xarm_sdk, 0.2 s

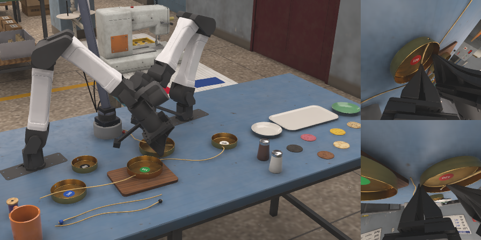R 254 46 18, 23 54 -81, -92 40 1, 2. L 197 73 27, 51 -51 -69, 69 -23 68, 0. Camera 1367 -749 782, -71 56 -43, 61 79 1
right.set_servo_cartesian([254.5, 45.5, 18.2, 179.4, 35.6, -113.8])
right.set_gripper_position(25)
left.set_servo_cartesian([197.1, 73.1, 26.9, 135.3, 13.7, 58.1])
left.set_gripper_position(0)

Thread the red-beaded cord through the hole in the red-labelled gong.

right.set_servo_cartesian([254.4, 45.3, 18.2, 179.4, 35.6, -113.8])
right.set_gripper_position(0)
left.set_servo_cartesian([197.0, 73.3, 26.4, 135.3, 13.7, 58.0])
